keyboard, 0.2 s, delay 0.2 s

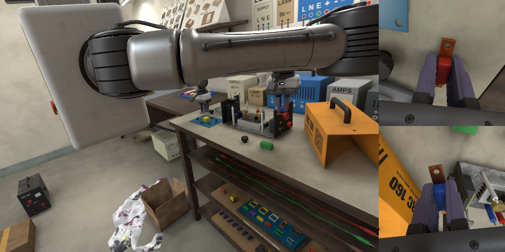R 287 247 669, 0 100 0, -87 0 49, 13. L 34 379 1184, 0 100 0, -59 0 80, 17. Base. Camera 395, -6 37 93, 99 16 0

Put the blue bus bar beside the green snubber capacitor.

R> d2 f45 s13 q2 x12
